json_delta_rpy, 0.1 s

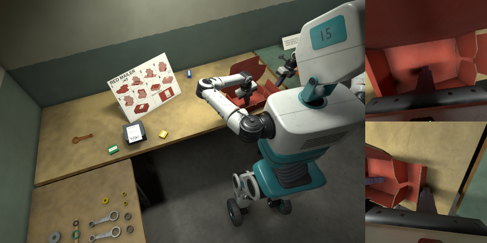R 521 -194 835, -7 31 -95, 20 -93 -31, 0. L 466 21 815, 6 -24 -97, 20 -95 24, 0. Base. Camera -380 553 1895, 60 -6 -80, -20 -98 -7

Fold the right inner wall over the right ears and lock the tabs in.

{"right": {"position": {"x": -1.0, "y": 2.5, "z": 6.4}, "rotation": {"roll": -0.3, "pitch": -1.8, "yaw": 0.0}}}
